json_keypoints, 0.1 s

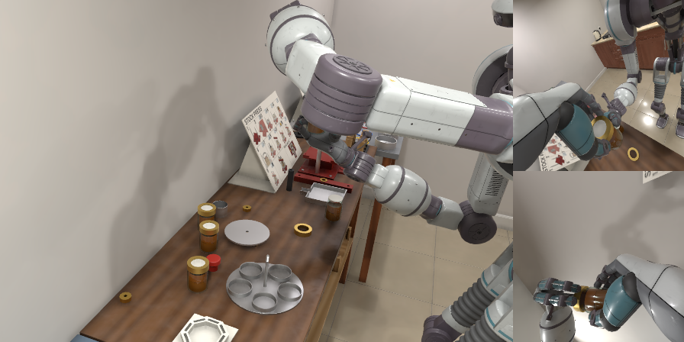R 553 -8 396, 6 71 71, 100 -9 0, 48, tips 20 24 153, 34 92 154, 8 93 154. L 555 -1 455, -1 -1 -100, 51 86 -1, 49, tips 24 -22 153, 35 -92 155, 8 -91 154. Base. Camera 307 1305 862, 27 -86 -43, -94 -33 7
{"right": {"points": [544.8, -92.9, 311.3, 518.8, -5.1, 395.9, 586.3, -11.3, 395.9], "thumb": [19.9, 24.0, 153.0], "index": [33.6, 91.7, 154.3], "middle": [8.4, 92.8, 154.2]}, "left": {"points": [556.7, 0.1, 575.0, 573.0, 28.6, 454.5, 538.0, -30.8, 455.5], "thumb": [23.6, -21.7, 153.4], "index": [34.6, -91.7, 154.9], "middle": [7.9, -90.6, 154.3]}, "base": [0.0, 0.0, 0.000]}

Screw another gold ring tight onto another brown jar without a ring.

{"right": {"points": [544.5, -93.3, 310.6, 525.3, -6.2, 395.1, 578.4, -10.8, 395.1], "thumb": [24.3, 58.3, 143.2], "index": [31.7, 73.4, 150.4], "middle": [7.8, 74.1, 148.4]}, "left": {"points": [556.2, -3.3, 575.0, 575.5, 13.9, 454.7, 532.5, -19.1, 455.3], "thumb": [23.6, -56.7, 144.4], "index": [32.3, -74.4, 151.4], "middle": [7.9, -73.9, 148.5]}, "base": [0.1, 0.1, 0.000]}
